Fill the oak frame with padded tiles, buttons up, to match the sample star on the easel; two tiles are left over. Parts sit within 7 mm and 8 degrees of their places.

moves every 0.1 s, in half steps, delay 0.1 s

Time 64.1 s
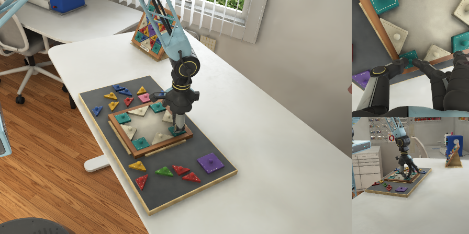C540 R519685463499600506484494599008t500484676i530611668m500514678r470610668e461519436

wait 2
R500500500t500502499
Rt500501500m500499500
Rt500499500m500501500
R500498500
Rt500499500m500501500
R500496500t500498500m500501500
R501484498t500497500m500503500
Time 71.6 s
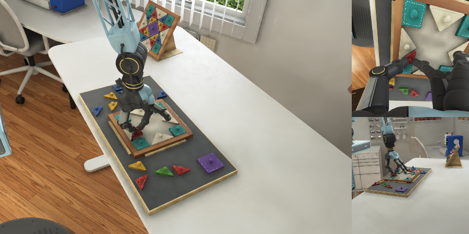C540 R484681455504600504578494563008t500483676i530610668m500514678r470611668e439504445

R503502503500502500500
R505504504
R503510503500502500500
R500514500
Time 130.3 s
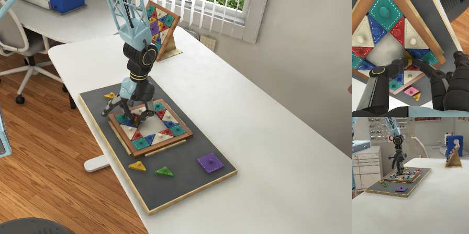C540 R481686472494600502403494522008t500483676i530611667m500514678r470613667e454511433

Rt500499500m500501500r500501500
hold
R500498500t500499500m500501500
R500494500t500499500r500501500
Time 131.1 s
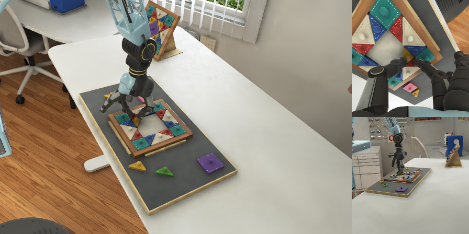C540 R478680476494600502403494522018t500478676i530615664m500520679r470617664e450508434

R438492581498504499500i500508494r500506495
R434498584500504500500i500505496r500505496e458500568
R436500587i500503497r500505496e459502564
R436500587500502500500r500504497e463506559
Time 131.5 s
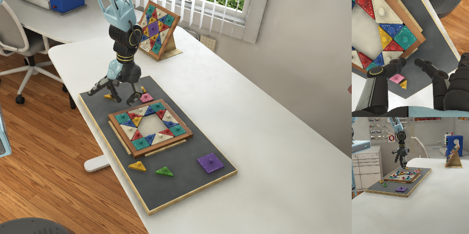C540 R467679492494600502403494524020t500477676i530623658m500521679r470621660e444507444

R437504583500504500500e466510556
R442508576i500501499e469512555
R458518555502502501500
R476522531
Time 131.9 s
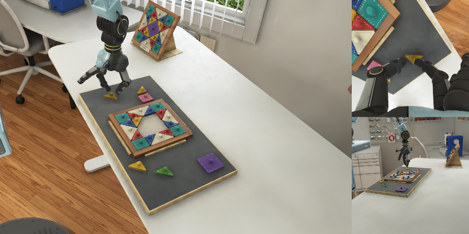C540 R453682510495600502404494527020t500477676i530624657m500521679r470624658e435510459

R491516512
hold
R500500500500500500500
hold
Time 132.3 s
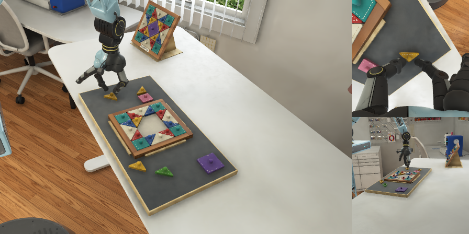C540 R452684512494600502404494527020t500477676i530624657m500521679r470623658e435512461

hold
R501510496
R500520496
R501522498
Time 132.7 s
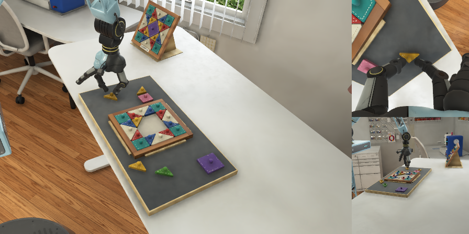C540 R452686512494600502404494527020t500477676i530624657m500521679r470623658e436513462

R500514500
R501506498
Rm500500499
hold
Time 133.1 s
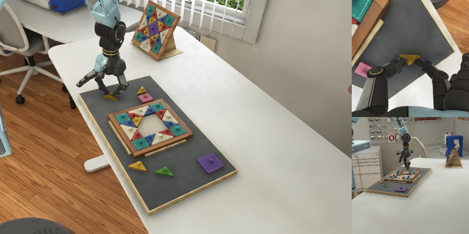C540 R452688512494600502404494527019t500478676i530624657m500520678r470623658e437514463

hold
Rt500501500m500498500
Rt500505500m500496500
Rm500496500
Rt500505500m500495500
Rt500505500m500496500
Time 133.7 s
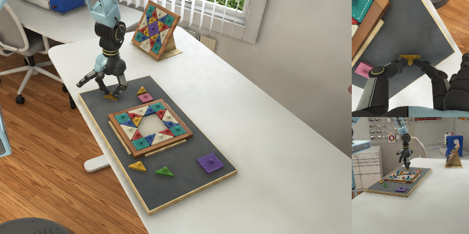C540 R452688511494600502404494527011t500482676i530624657m500516678r470623658e437514463

Rt500499500m500495500
Rt500501500m500499500
Rt500503499i500497503m500496498r500499501
R500498500i500494505r500497503
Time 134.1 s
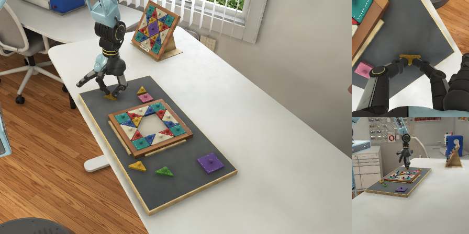C540 R452688511494600502404494527009t500482676i530624657m500515678r470623658e437514463

R500480500t500504499i500493506m500495498r500495504
R506460496i500492506
R526446482i500493506r500496503
R551444466i500494504r500495504
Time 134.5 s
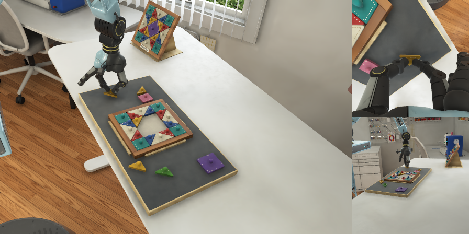C540 R453682511495600502404494527008t500484676i530616664m500515678r470618662e435511460

R573462452499498502500
R587482445i500500499r500496503
R592496442500498500500i500499500r500499501e540504455
R591500440e539508459
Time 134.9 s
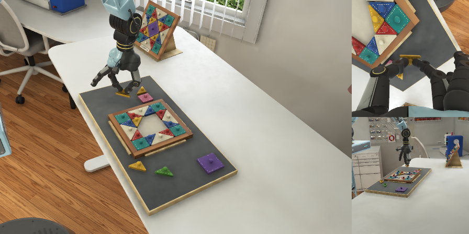C540 R472675499494600502404494525008t500484676i530612667m500515678r470614666e443507445

R590500442500498500500e541510458
R590502442r500502498
R587506443499498497500
R577512448499498497500
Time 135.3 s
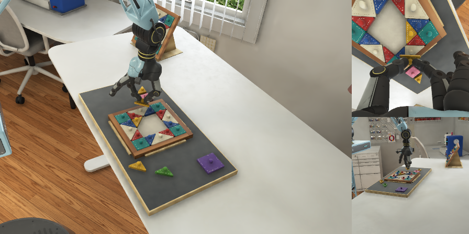C540 R489675487494600502403493524008t500484676i530610667m500515678r470613666e450509438

R548524469
R519534488500500500500
R502526501
hold
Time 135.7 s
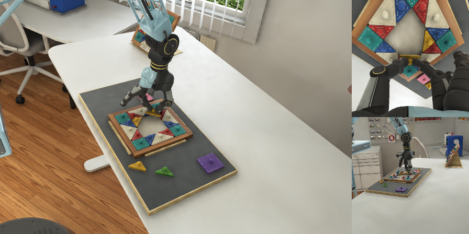C540 R497681481493600501403493524008t500484676i530610667m500515678r470611668e457514434

hold
hold
R501510498500498500500
R501518498500494500500
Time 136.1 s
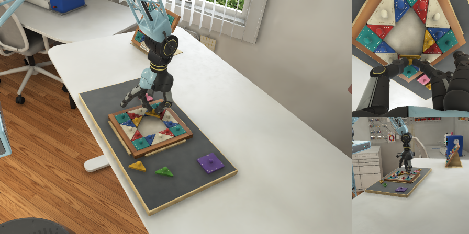C540 R497682482494600501403494523008t500484676i530610667m500515678r470611668e458515435

R502518501
R501512503
R499508502
R499506502
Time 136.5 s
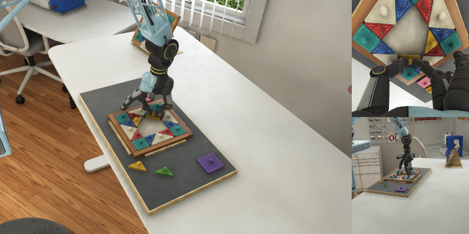C540 R497685482494600501402494521008t500484676i530610667m500515678r470611668e460518436

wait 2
R500500500t500502499m500497499r500504497
Rt500501500m500499500r500502499
Rt500499500m500501500r500501500
hold
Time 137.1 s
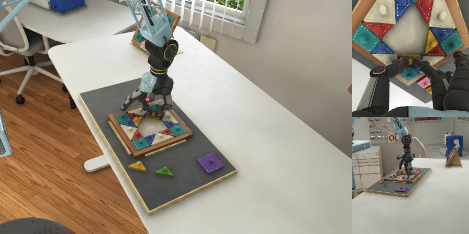C540 R497685482494600501402494521008t500483676i530610667m500515678r470612667e460518436

R500498500t500499500m500501500
R500494500t500498500m500501500
R499484502t500496500m500503500
R496474511t500495500i500505497m500504500r500505496
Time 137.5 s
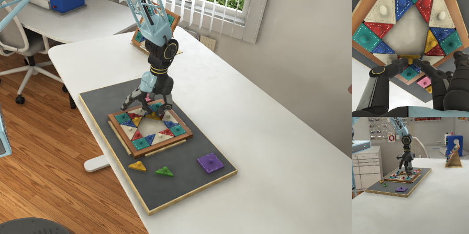C540 R497684482494600501402494521012t500481676i530610667m500517678r470611668e459517436

R485474541500502500500i500509494r500507494
R474482571500504500500i500510493r500506496
R469490589500506500500i500508493m500501500r500505496
R467496594500506500500i500506495r500510492e475510561
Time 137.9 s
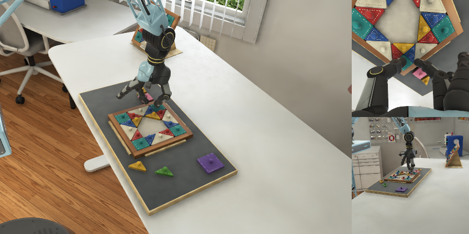C540 R494680493494600501403494523019t500478676i530620661m500520678r470615666e456515439

R465500594500506500500r500508493e474514563
R465502594500504500500r500507494e477516557
R467504590500504500500e480520554
R470508581502504501500e486522550
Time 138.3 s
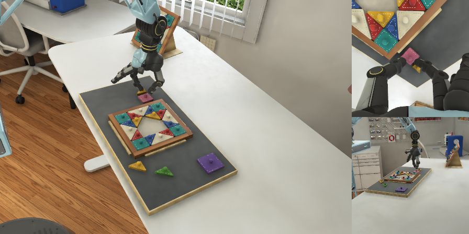C540 R486680516494600501404494527020t500477676i530624657m500520678r470625657e450519455

R478518558e494522540
R490522533501502498500e499520525
R495516513e502512511
Re501504503
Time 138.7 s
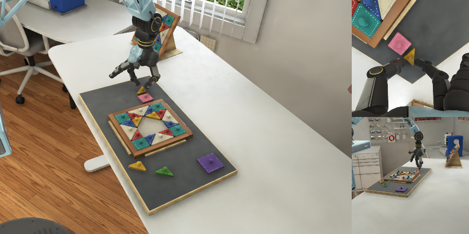C540 R483684525495600501405494529020t500477676i530624657m500520678r470625657e449524462

R501498498502500501500
hold
R501500498
R500502500
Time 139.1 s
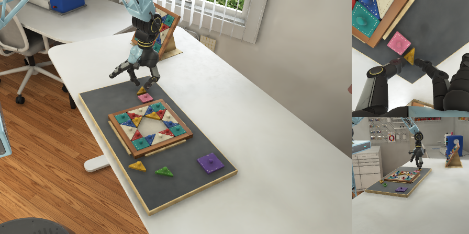C540 R483684524494600502405494529020t500477676i530624657m500520678r470625657e449524461

R500512500
R499522497
R499522497
R500514500
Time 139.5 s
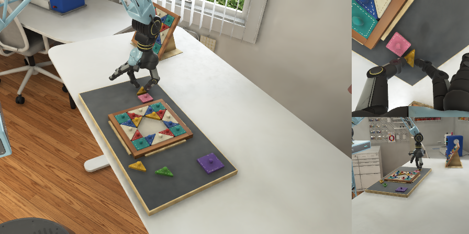C540 R482687524494600502405494529020t500477676i530624657m500520678r470625657e451526462

hold
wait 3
Rt500502500m500498500
Rt500505500m500495500
Rt500505500m500495500
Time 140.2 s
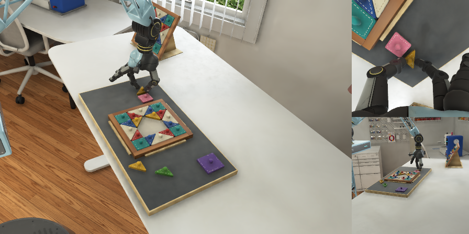C540 R482688524494600502405494529018t500478676i530624657m500519678r470625657e451526463

Rt500505500m500495500
Rt500505500m500495500
Rt500501499m500499499
Rt500503499i500497503m500495498r500498502
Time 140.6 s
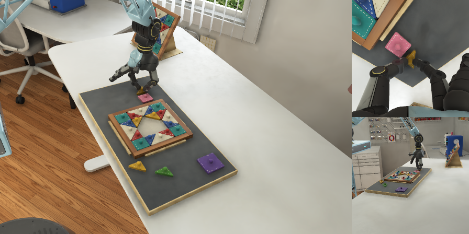C540 R482688524494600502405494529009t500483676i530624657m500515679r470625657e451526463

Ri500493506r500495504
R501498498m500494498r500494505
R499484497500502500500r500495504
R500468496500506500500i500495504r500494505
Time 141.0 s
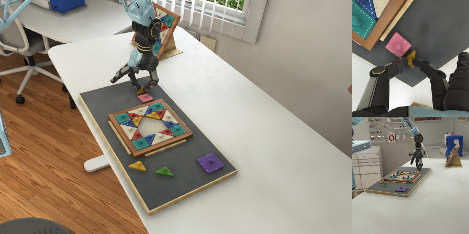C540 R482687524494600502405494530008t500483676i530618663m500514678r470619662e450525462

R501460485500516500500t500504498i500495504r500494504
R503460474500526500500
R506468460500534500500
R506478449499536502500t500503499r500497502
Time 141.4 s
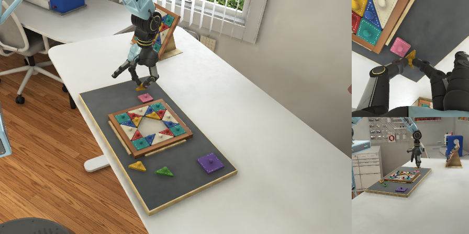C540 R483679520495600503410494543008t500483676i530614666m500514678r470613666e447520459

R508488443499536502500e486474480
R509494441500534500500
R507498441500534500500
R507500441499534502500
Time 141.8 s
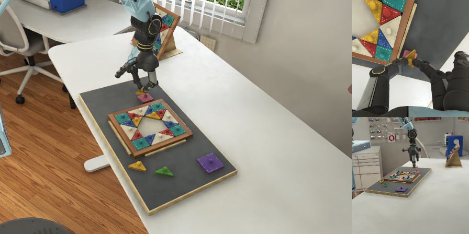C540 R484677508496600505425494566008t500483676i530613667m500514678r470610668e444514454

R508500439497536501500
R507500441498536499500
R506500443500534500500
R507500441500534500500
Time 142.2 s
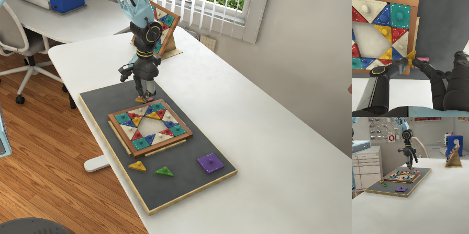C540 R486677493497600505448494585008t500483676i530613667m500514678r470610668e443509448

R509500441500536500500
R506500443500536500500
R507500441499534502500
R510500440499534502500
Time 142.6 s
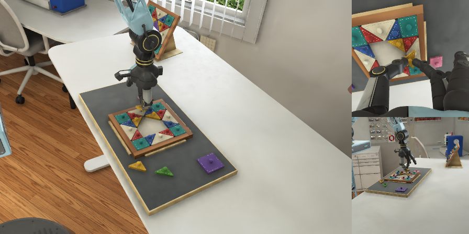C540 R487677482498600506470494595008t500483676i530613667m500514678r470610668e443507444

R509500441500536500500
R506500443498536499500
R507500441498534499500
R506502443500534500500
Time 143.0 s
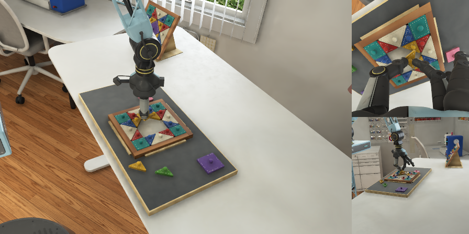C540 R489677468500600506499494600008t500483676i530613667m500514678r470610668e443505439

R508506443500534500500e503496486
R506510449500532500500e505500491
R504516467500522500500
R502522484498510499500
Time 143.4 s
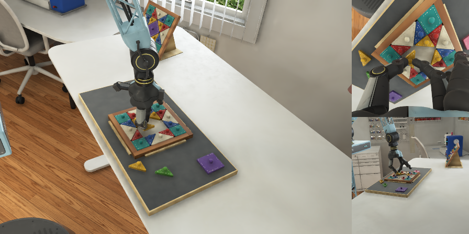C540 R491679458501600506522493597008t500483676i530613667m500514678r470610668e445505436

R500516494498504499500
R500506500
hold
hold
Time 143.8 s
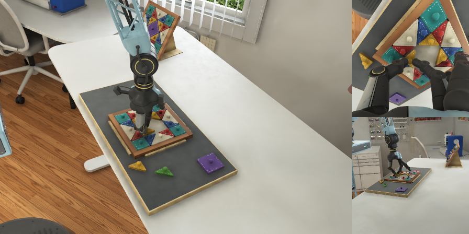C540 R491681457502600506524494597008t500483676i530613667m500514678r470610668e446506437

R499502504
R498504506500498500500
R499510504
R500514500
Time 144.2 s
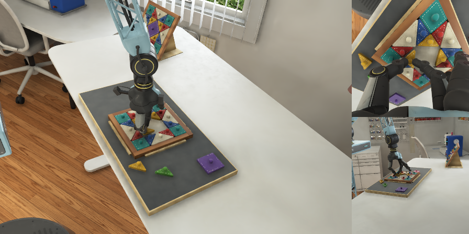C540 R491683458502600506523494597008t500483676i530613667m500514678r470610668e447507438

R501514498
R501512498502500501500
R500508500
R499506497
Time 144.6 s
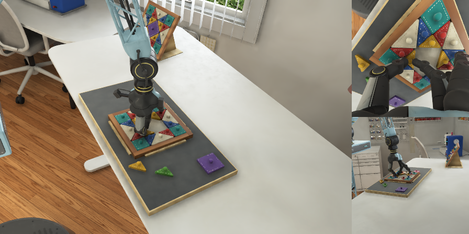C540 R491685457501600506523494597008t500483676i530613667m500514678r470610668e449509437

R498502499
hold
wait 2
Rt500502499m500496499
R500500500t500501500m500499500
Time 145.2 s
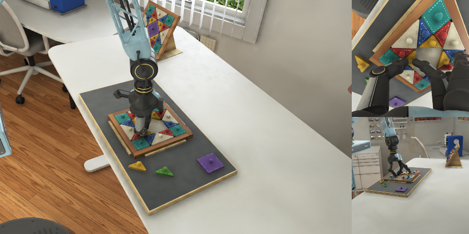C540 R491685457501600506523494597008t500483676i530613667m500514678r470610668e449509437

Rt500499500m500501500
hold
Rt500499500
R500496500t500498500m500501500
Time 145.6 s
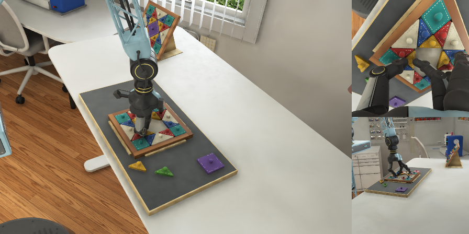C540 R491685457501600506523493597010t500482676i530613667m500516678r470610668e449509437

R500482496t500496500m500503500
R499472485t500495500i500501499m500505500r500501499
R496474454t500497500i500506495r500507495
R495484421500502500500t500498500i500509493m500502500r500511492
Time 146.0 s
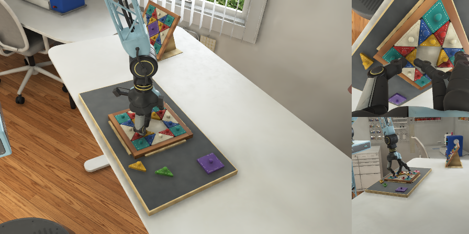C540 R490681453502600506523493597019t500478676i530615665m500520678r470612666e447505433

R494492402i500508493r500510492
R493498397499502502500i500505495r500507494
R493504399499504502500i500502498r500504496
R494510408i500503497r500503498
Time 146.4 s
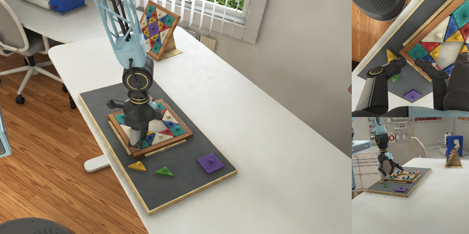C540 R489680434501600507524493597020t500477676i530619662m500521678r470622659e448502421

R495518434i500503497
R499522463i500503497
R499516485498500499500i500506494
R500506496i500507494
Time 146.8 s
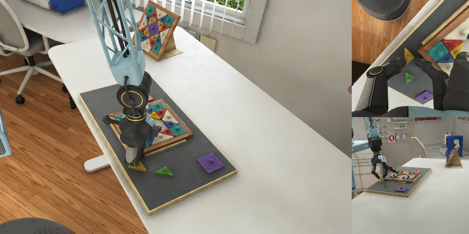C540 R488684422501600507525493597020t500477676i530618663m500521678r470625657e453504410

hold
hold
R501510503
R499520504
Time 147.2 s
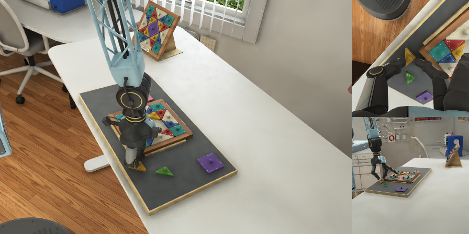C540 R488685422502600506525494597020t500477676i530624658m500521678r470625657e454505410

R499522502
R500514500
R500506500
hold
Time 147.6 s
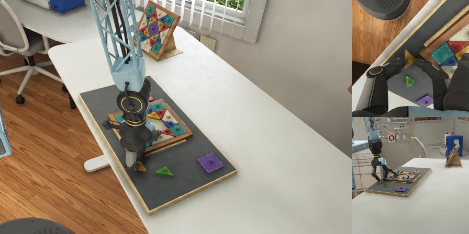C540 R488688422502600506525494597020t500477676i530624658m500521678r470625657e457507410

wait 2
Rt500502500m500497500
R500498500t500505500m500494500
hold
Rt500505500m500494500
